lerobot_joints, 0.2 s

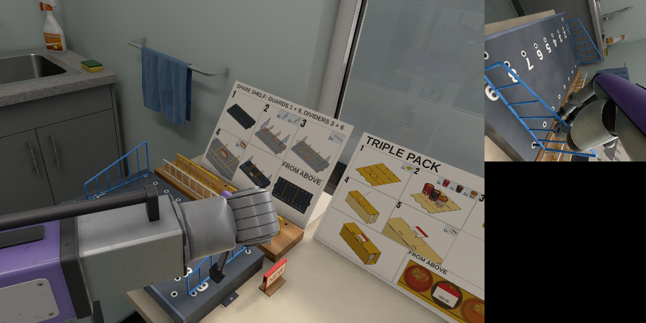R joints 11 91 90 47 -85 -129, 668 25 987, 50 15 -85, -27 96 1, 0, tips 16 42 122, 24 54 121, 7 53 122, -8 30 73, -18 32 65. Torso joints 657. Base. Camera 376 -385 1474, 51 68 -53, 82 -56 8
{"j1.pos": 11.0, "j2.pos": 90.7, "j3.pos": 90.0, "j4.pos": 47.2, "j5.pos": -84.7, "j6.pos": -129.0, "grip.pos": 0, "thumb_x.pos": 15.5, "thumb_y.pos": 41.9, "thumb_z.pos": 121.8, "index_x.pos": 24.1, "index_y.pos": 54.1, "index_z.pos": 120.7, "middle_x.pos": 6.5, "middle_y.pos": 53.1, "middle_z.pos": 122.2, "ring_x.pos": -8.1, "ring_y.pos": 30.3, "ring_z.pos": 72.7, "little_x.pos": -17.6, "little_y.pos": 31.5, "little_z.pos": 65.4, "t1.pos": 657.5, "forward.pos": 0.0, "left.pos": 0.0, "turn_left.pos": 0.0}

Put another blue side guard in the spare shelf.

{"j1.pos": 10.9, "j2.pos": 90.2, "j3.pos": 92.8, "j4.pos": 47.3, "j5.pos": -84.2, "j6.pos": -129.4, "grip.pos": 0, "thumb_x.pos": 15.9, "thumb_y.pos": 44.4, "thumb_z.pos": 120.9, "index_x.pos": 24.0, "index_y.pos": 53.4, "index_z.pos": 120.4, "middle_x.pos": 6.4, "middle_y.pos": 51.7, "middle_z.pos": 121.6, "ring_x.pos": -8.2, "ring_y.pos": 30.3, "ring_z.pos": 71.7, "little_x.pos": -17.1, "little_y.pos": 31.8, "little_z.pos": 66.2, "t1.pos": 657.5, "forward.pos": 0.0, "left.pos": 0.0, "turn_left.pos": 0.0}
